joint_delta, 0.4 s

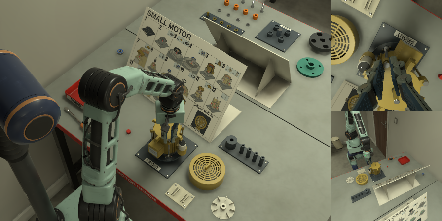R joints -38 18 -27 120 12 45 136, 421 99 179, 0 0 -100, -74 68 0, 14. Torso joints 428. Base. Camera -240 -492 1458, 46 42 -78, 69 -73 1

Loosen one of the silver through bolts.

R492501490501504500551486 B500500500
